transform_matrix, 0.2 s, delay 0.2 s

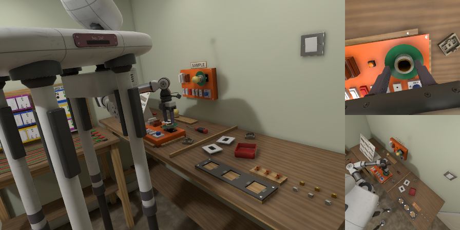R 586 27 106, 0 0 -100, -31 -95 0, 54. Base. Camera -395 -673 465, 80 54 -26, 53 -84 -13
matrix: 0.952 -0.307 -0.001 0.586 -0.307 -0.952 -0.001 0.027 -0.001 0.001 -1.000 0.106; gripper: 0.054
base: 0.000 0.000 0.000

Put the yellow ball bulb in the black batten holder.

matrix: 0.856 0.517 0.016 0.613 0.517 -0.856 0.005 0.046 0.016 0.004 -1.000 0.126; gripper: 0.059
